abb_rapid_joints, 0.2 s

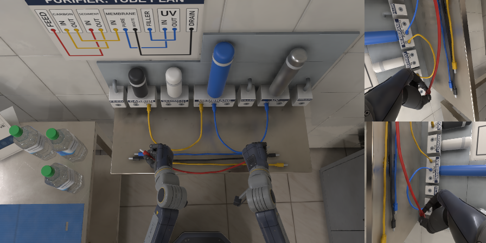R joints 9 6 -31 108 -27 -64 -26, 514 -167 125, 42 -59 -69, 83 56 2, 3, tips 15 34 124, 16 57 125, 6 45 62, -10 43 55, -22 42 51. L joints 21 7 -40 109 -28 -71 -36, 502 222 125, 33 73 -60, -84 52 17, 1, tips 14 -36 124, 16 -58 126, 7 -45 63, -10 -43 56, -22 -42 51. Torso joints 697. Base. Camera 253 106 1212, 32 0 -95, 0 -100 0
T_ROB_R: MoveAbsJ [9.2,6.3,-31.3,108.3,-27.1,-64.2,-25.8], vmax, fine, tool0;
T_ROB_R: g_MoveTo 2.6;
T_ROB_R: Set_thumb [15.4,33.5,123.8];
T_ROB_R: Set_index [16.1,57.1,125.5];
T_ROB_R: Set_middle [6.4,45.1,62.4];
T_ROB_R: Set_ring [-9.8,43.0,55.4];
T_ROB_R: Set_little [-21.9,42.1,51.0];
T_ROB_L: MoveAbsJ [21.2,7.3,-39.7,108.9,-28.4,-70.9,-35.9], vmax, fine, tool0;
T_ROB_L: g_MoveTo 0.6;
T_ROB_L: Set_thumb [14.5,-36.2,124.5];
T_ROB_L: Set_index [15.7,-58.5,125.5];
T_ROB_L: Set_middle [6.9,-45.2,62.8];
T_ROB_L: Set_ring [-10.1,-43.4,55.5];
T_ROB_L: Set_little [-22.0,-42.3,50.7];
Set_torso [697.1];
Set_base [0.0,0.0,0.0];

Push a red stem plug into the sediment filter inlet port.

T_ROB_R: MoveAbsJ [7.7,9.8,-32.6,105.7,-20.3,-62.0,-31.0], vmax, fine, tool0;
T_ROB_R: g_MoveTo 0.0;
T_ROB_R: Set_thumb [17.4,46.6,119.8];
T_ROB_R: Set_index [18.0,45.3,120.5];
T_ROB_R: Set_middle [6.3,44.4,63.0];
T_ROB_R: Set_ring [-10.1,42.7,56.0];
T_ROB_R: Set_little [-21.5,42.1,51.0];
T_ROB_L: MoveAbsJ [26.2,9.2,-37.0,108.4,-16.4,-67.6,-52.3], vmax, fine, tool0;
T_ROB_L: g_MoveTo 0.0;
T_ROB_L: Set_thumb [18.7,-65.5,111.6];
T_ROB_L: Set_index [21.6,-30.7,111.7];
T_ROB_L: Set_middle [6.8,-45.2,62.6];
T_ROB_L: Set_ring [-10.2,-43.6,55.4];
T_ROB_L: Set_little [-21.6,-42.2,50.6];
Set_base [-0.1,0.0,0.0];
